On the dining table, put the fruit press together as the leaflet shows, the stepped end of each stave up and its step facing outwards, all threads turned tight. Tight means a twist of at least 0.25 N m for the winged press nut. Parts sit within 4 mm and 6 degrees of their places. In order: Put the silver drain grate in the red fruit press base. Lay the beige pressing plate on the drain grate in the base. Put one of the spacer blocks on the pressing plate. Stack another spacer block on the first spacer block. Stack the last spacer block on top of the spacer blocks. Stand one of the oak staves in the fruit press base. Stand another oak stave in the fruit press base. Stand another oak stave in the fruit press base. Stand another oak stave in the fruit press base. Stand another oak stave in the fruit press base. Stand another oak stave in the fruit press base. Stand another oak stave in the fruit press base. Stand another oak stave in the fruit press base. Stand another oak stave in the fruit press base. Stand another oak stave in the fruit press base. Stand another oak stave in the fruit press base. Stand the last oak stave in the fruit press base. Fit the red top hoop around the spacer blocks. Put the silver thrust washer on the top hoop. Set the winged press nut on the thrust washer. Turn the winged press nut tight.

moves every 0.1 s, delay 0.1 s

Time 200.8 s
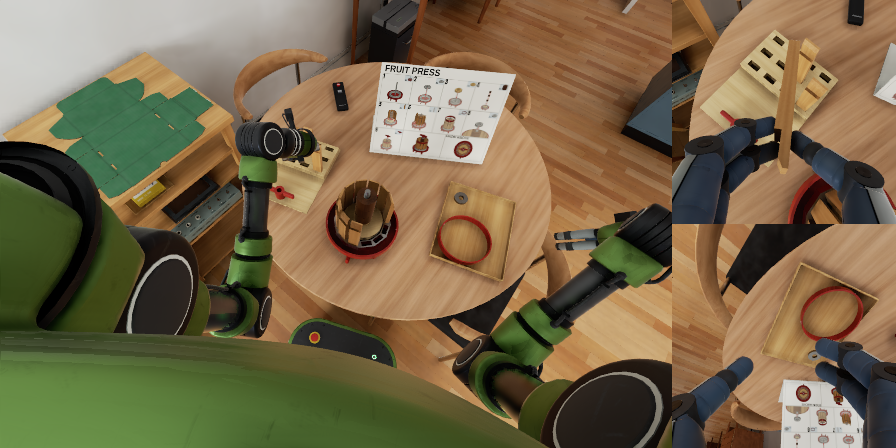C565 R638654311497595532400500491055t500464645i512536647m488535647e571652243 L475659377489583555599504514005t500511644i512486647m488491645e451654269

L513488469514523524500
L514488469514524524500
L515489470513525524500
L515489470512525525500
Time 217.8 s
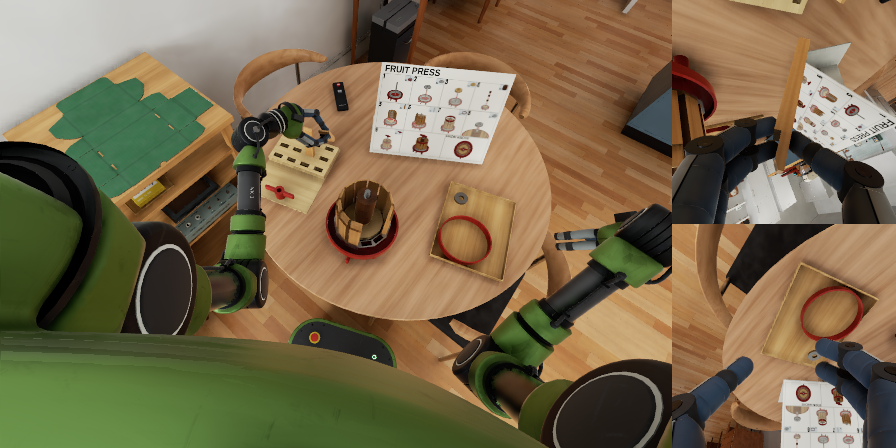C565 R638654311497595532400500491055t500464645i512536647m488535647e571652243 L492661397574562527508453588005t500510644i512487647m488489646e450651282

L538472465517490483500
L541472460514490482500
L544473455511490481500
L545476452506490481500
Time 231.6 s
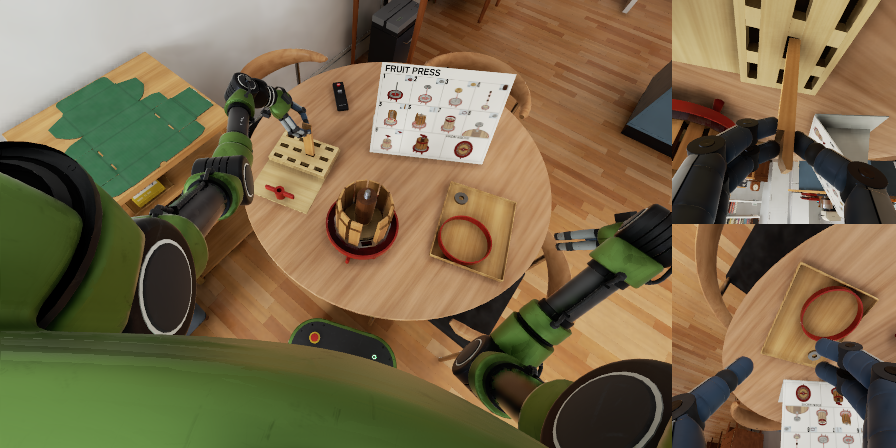C565 R638654311497595532400500491055t500464645i512536647m488535647e571652243 L475679421563576483526500596004t500511643i512488646m488491646e443624328

L500444498504500499500i500525487
L500451497510499499500
L501459496518498498500
L503461495524497496500
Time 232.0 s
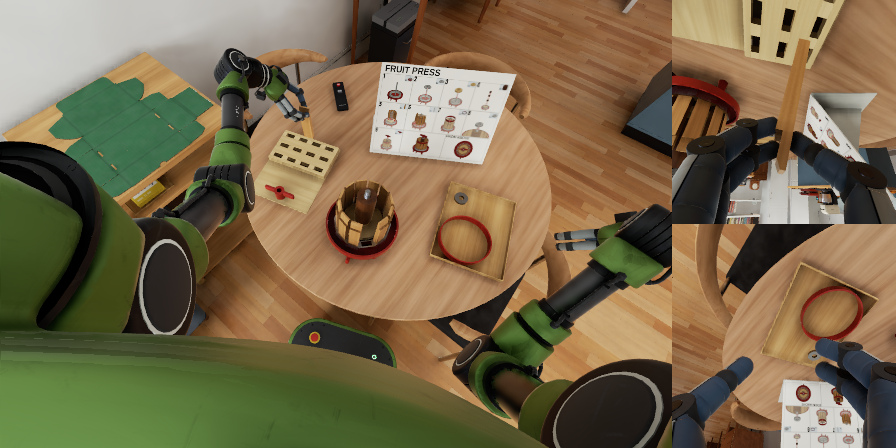C565 R638654311497595532400500491055t500464645i512536647m488535647e571652243 L475662421563577488525494596004t500511643i512488646m488491646e443629323

L506457493530496494500
L509450491533495493500
L513445489533495492500
L516442487532495490500
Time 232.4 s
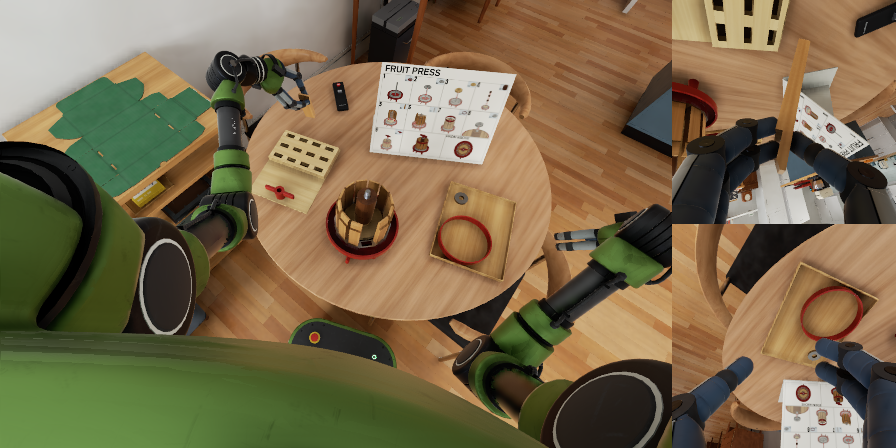C565 R638654311497595532400500491055t500464645i512536647m488535647e571652243 L477647420567572517520460590004t500511643i512488646m488491646e445639310

L520443485530496489500
L522444484528496488500
L525445482526496488500
L527447481523497487500
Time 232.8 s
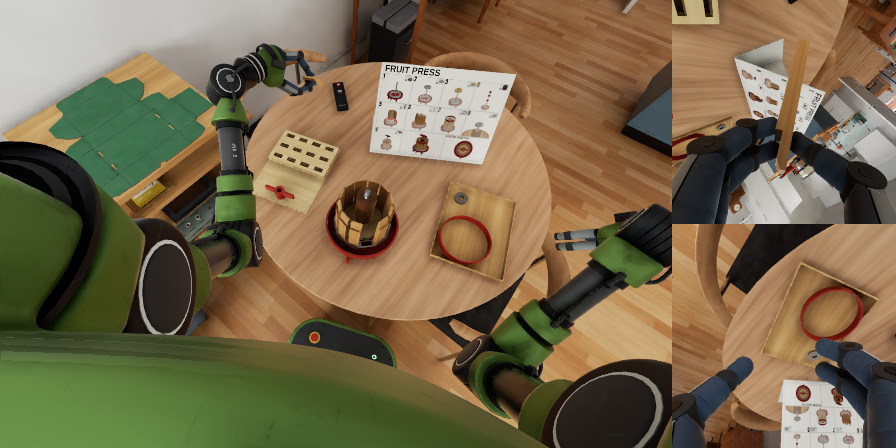C565 R638654311497595532400500491055t500464645i512536647m488535647e571652243 L484628416573554542509431572004t500511643i512488646m488491646e447645300

L528449478521497486500t500477488
L530451476519498485500
L531453474517498485500
L532455471515498484500
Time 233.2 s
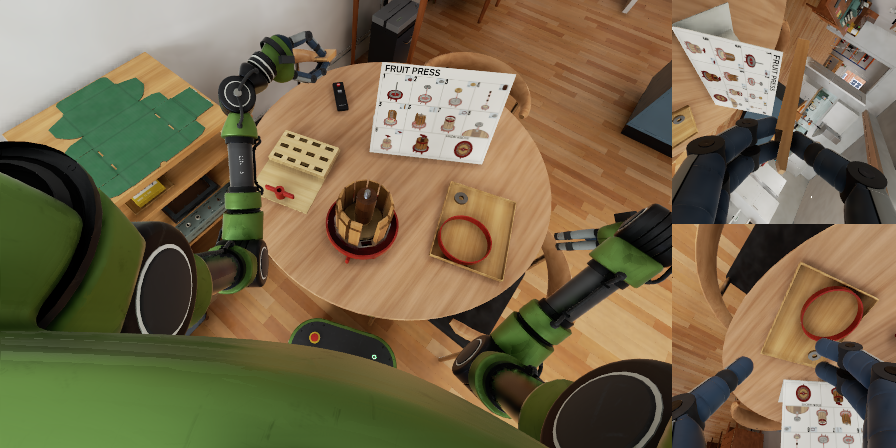C565 R638654311497595532400500491055t500464645i512536647m488535647e571652243 L493610409578530555495415553004t500511643i512488646m488491646e451649292

L534458468513499484500
L535461465510500484500
L535465462508501484500t500478488i500526486
L535469458505501483500
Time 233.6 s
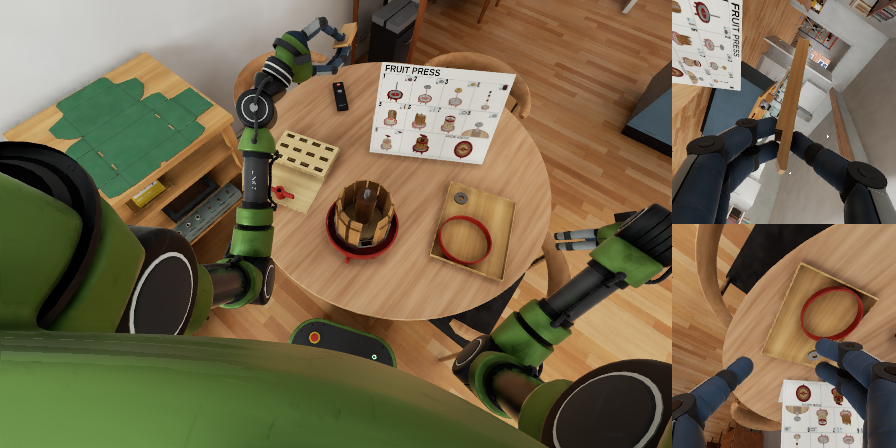C565 R638654311497595532400500491055t500464645i512536647m488535647e571652243 L505596399580508559479411541004t500511643i512488646m488491646e454651284

L535476454502502484500
L534482451500503484500
L532489448497504485500
L530497446494504486500
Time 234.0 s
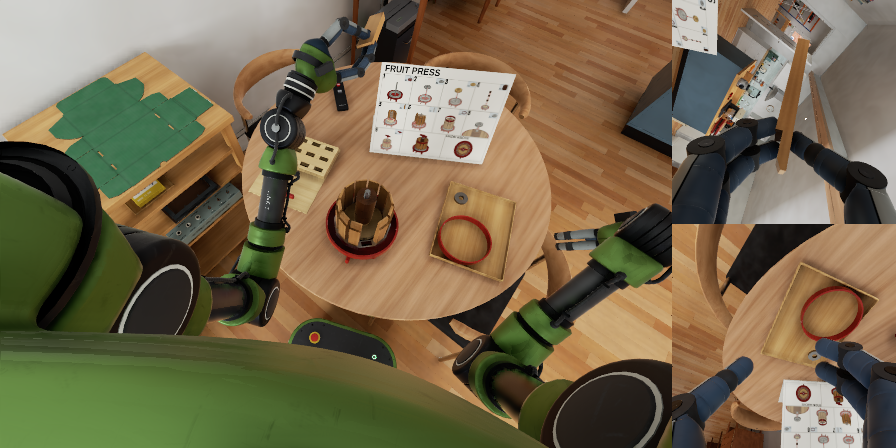C565 R638654311497595532400500491055t500464645i512536647m488535647e571652243 L517588384582491557464415539004t500511643i512488646m488491646e454653273

L527504444490505488500
L524511444488505490500
L520518445486505492500
L517524446483505495500
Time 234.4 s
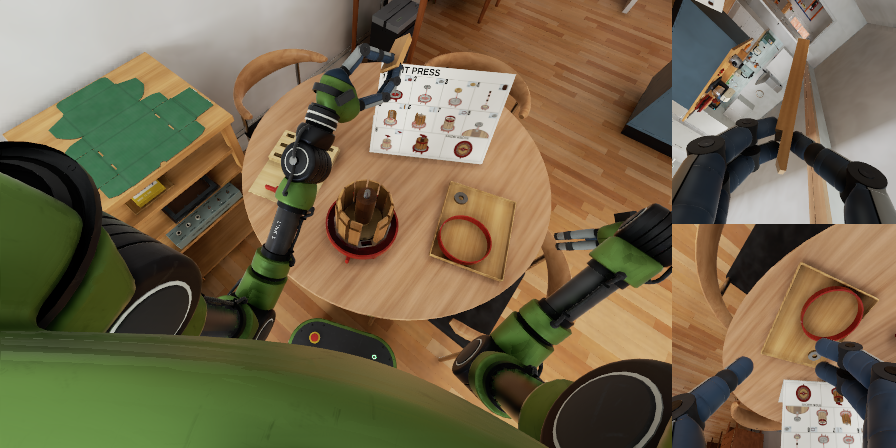C565 R638654311497595532400500491055t500464645i512536647m488535647e571652243 L526590366583486555455426550004t500511643i512488646m488491646e450654260

L514530447482505497500
L511534449480505499500
L508538451480505501500
L505540453479505504500
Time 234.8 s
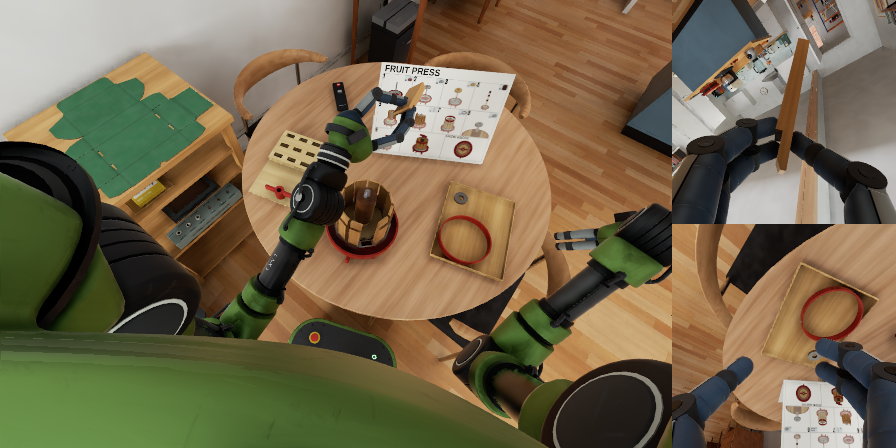C565 R638654311497595532400500491055t500464645i512536647m488535647e571652243 L531600349585495553455440567004t500511643i512488646m488491646e439653249

L503543455479505506500
L502544456479505508500
L500546457479505509500t500478489i500527485
L498547459479505511500
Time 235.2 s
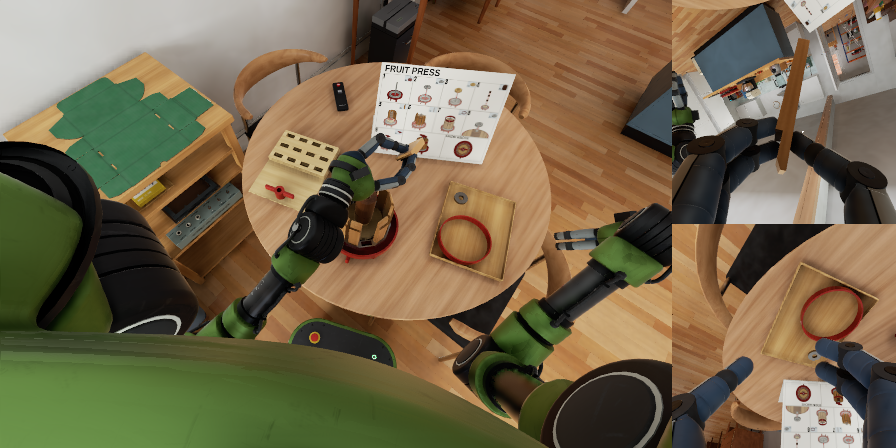C565 R638654312497595532400500491055t500464645i512536647m488535647e571652244 L532615334587512547462456581004t500511643i512488646m488491646e427650243

L496548461479505512500
L496548463479505514500
L495549464479505515500
L494550465480505516500
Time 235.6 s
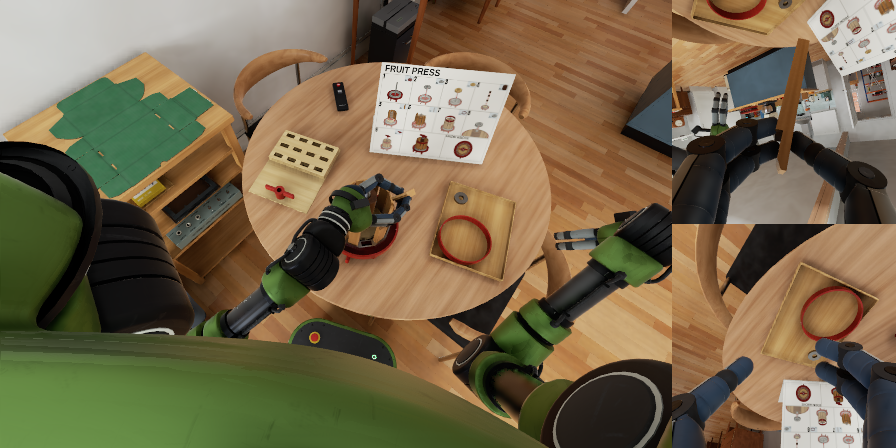C565 R638654312497595532400500491055t500464645i512536647m488535647e571652244 L532632321586535537472473592004t500511643i512488646m488491645e419647242

L492551467480505517500
L491552469480504517500
L490552472480503518500
L489553475480502518500
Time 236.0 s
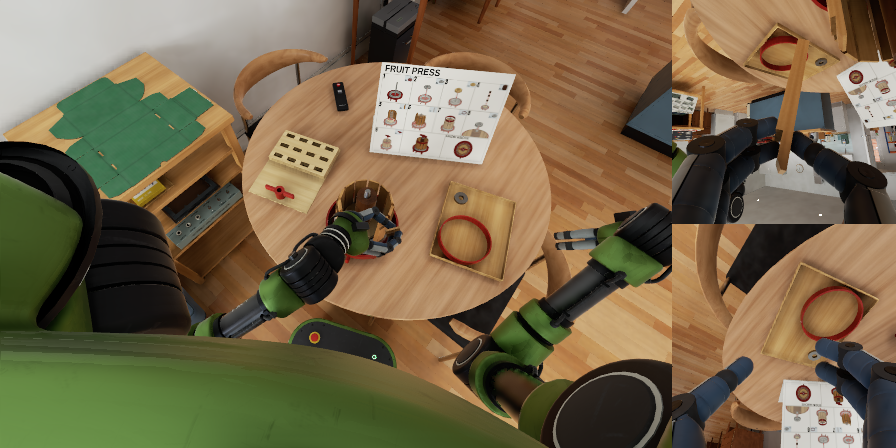C565 R638654312497595532400500491055t500464645i512536647m488535647e571652244 L529650310579557522480491597004t500511643i512488646m488491645e416646243

L488548485482501517500
L489538501485500514500
L489526521490499509500
L490515539
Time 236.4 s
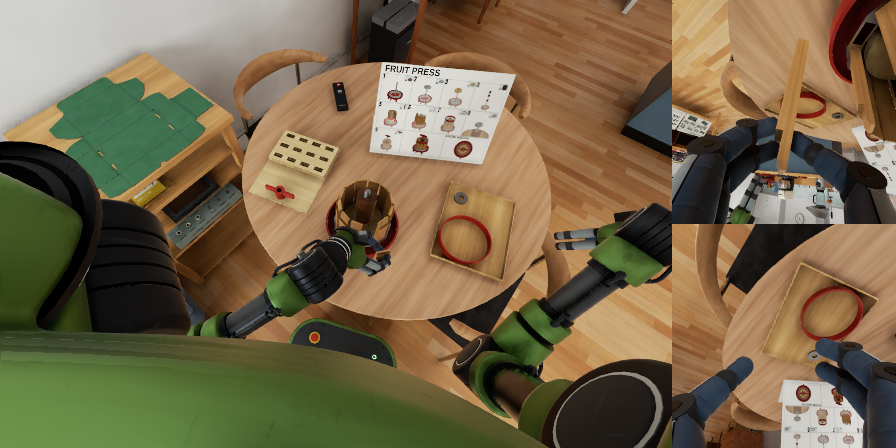C565 R638654312497595532400500491055t500464645i512536647m488535647e571652244 L525666306567574508481507598004t500511643i512488646m488491645e421648243

L491507548t500479490i500527484m500520489
L492502549
L493501542
L494501534
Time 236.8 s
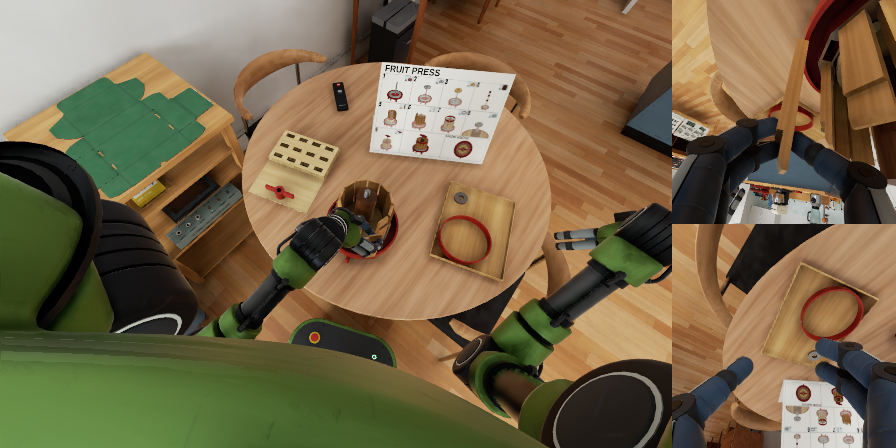C565 R638654312497595532400500491055t500464645i512536647m488535647e571652244 L523669322565576506480509598005t500512643i512488646m488491645e433651243

L496500523
L497500512
hold
hold
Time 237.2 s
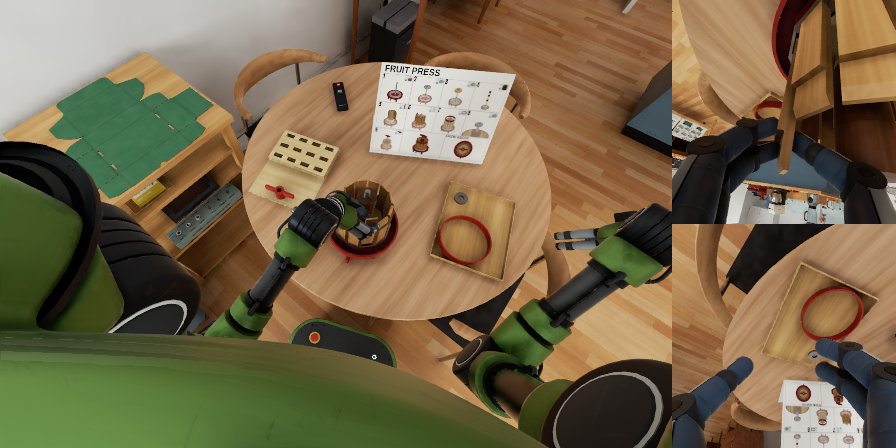C565 R638654311497595532400500491055t500464645i512536647m488535647e571652243 L521669329565576506480509598005t500512643i512488646m488491645e437652244

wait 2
L500500499
L501502498
L501504497499500500500
L501505497
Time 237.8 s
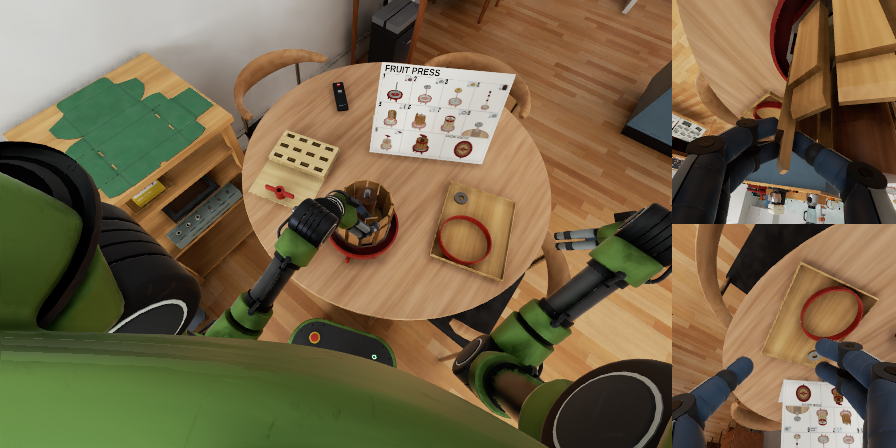C565 R638654312497595532400500491055t500464645i512536647m488535647e571652243 L522670329565576506480509598005t500512643i512488646m488491645e437652244

L500506498
L500506499
L499506499
L499506499
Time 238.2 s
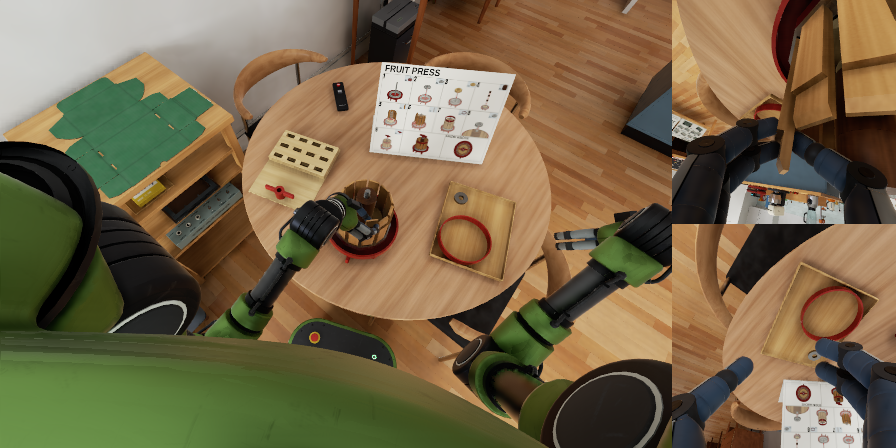C565 R638654312497595532400500491055t500464645i512536647m488535647e571652243 L522672329565576506480510597005t500512643i512488646m488491645e436652244

L499506499
L499506499
L499506499
L499506499
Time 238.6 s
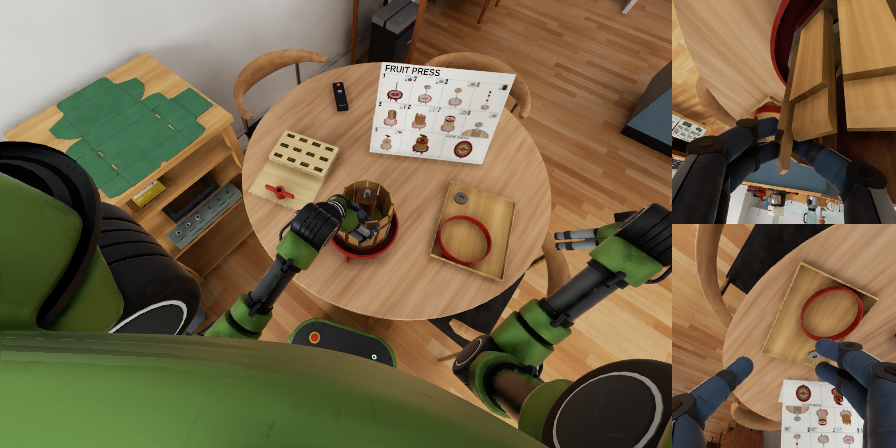C565 R638654312497595532400500491055t500464645i512536647m488535647e571652243 L522674329565576506480510598005t500512643i512488646m488491645e436651244

L499507499
L499507499
L499507499
L499506499
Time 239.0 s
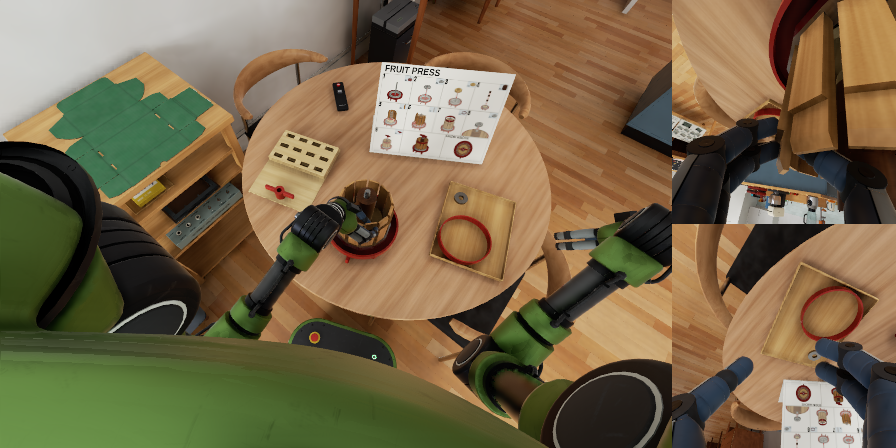C565 R638654312497595532400500491055t500464645i512536647m488535647e571652243 L522677329565576506480510598005t500512643i512488646m488491645e435651243

L499505499
L499504499
L499503500
hold
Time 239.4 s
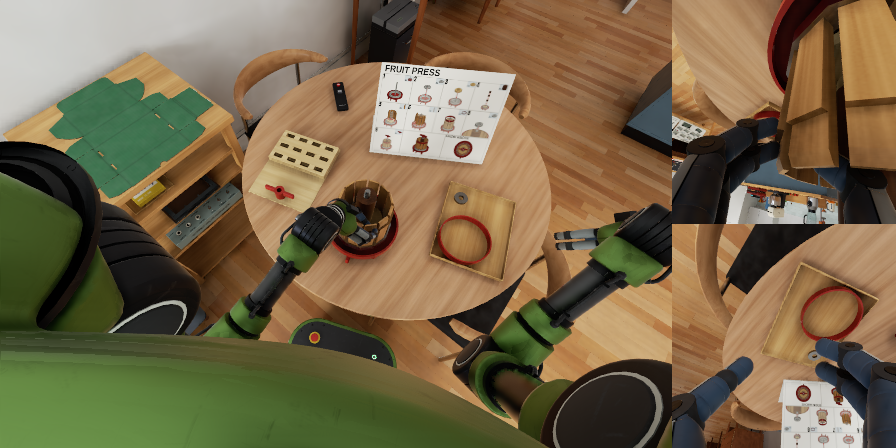C565 R638654312497595532400500491055t500464645i512536647m488535647e571652243 L522678328565576506480510598005t500512643i512488646m488491645e435651243

hold
hold
R498503500504506505500t500508501i500491500m500491500 L500502499t500489495i500515493m500510495
R497506500509511510500t500512501i500488500m500488500 Lt500499500i500501500m500501500
R496510500513517515500t500512500i500487500m500488500 Lt500501500i500499500m500498500
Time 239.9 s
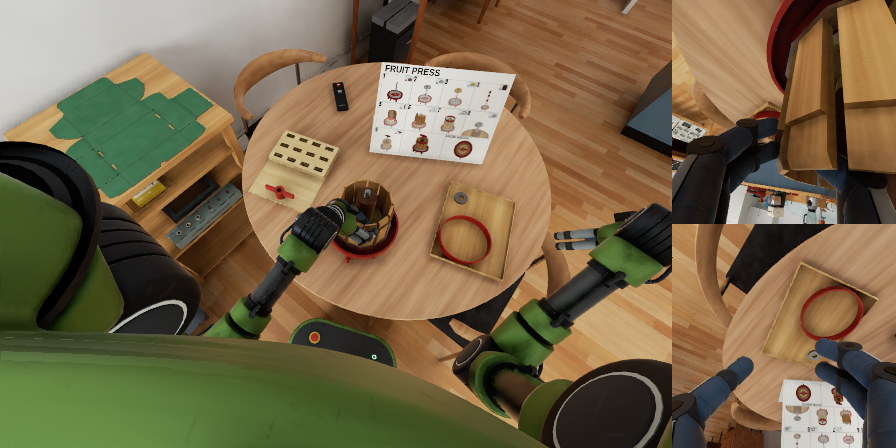C565 R638655312495594534400498494047t500468646i512532647m488531647e571652243 L522678329565576506480510598005t500512644i512488646m488491645e435651243

R496511500515520517500t500512500i500487500m500488500 Lt500502500i500497500m500497500
R495513501516522519500t500505499i500496499m500496499 L499501499t500503500i500497500m500496500
R495514501516524520500t500503500i500497500m500497500 L499499499
R494514501515525522500t500504499i500496499m500497499 L496489499t500502500i500498500m500497500
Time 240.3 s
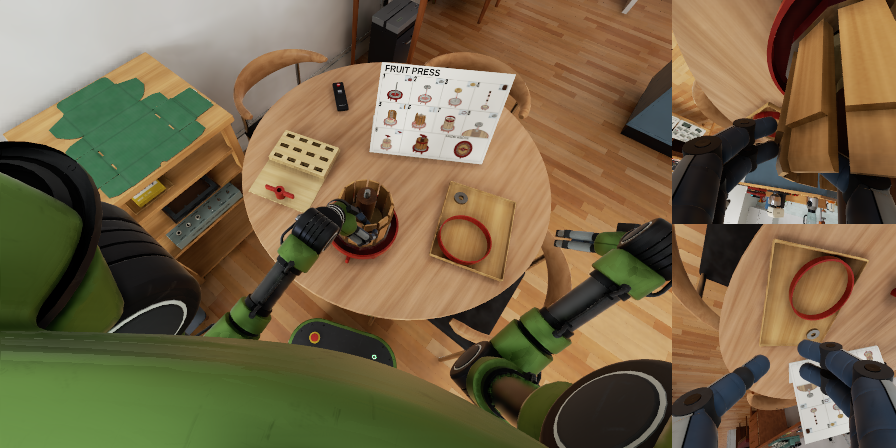C565 R636659313488585552404477514023t500480645i512520647m488520646e569653239 L522679329565576506480510598012t500515644i512485646m488488645e435651243

R494514501515525522500t500510497i500491498m500492498 L493480498t500502501i500498500m500496501
R494514501514525523500t500502499i500498499m500498499 L489472498500499499500t500502501i500498500m500496501
R494514502514525523500t500506498i500495499m500495499 L488467499499497498500t500502501
R494514502513526524500t500496502i500503501m500502501 L488470501497493494500t500502501m500498501
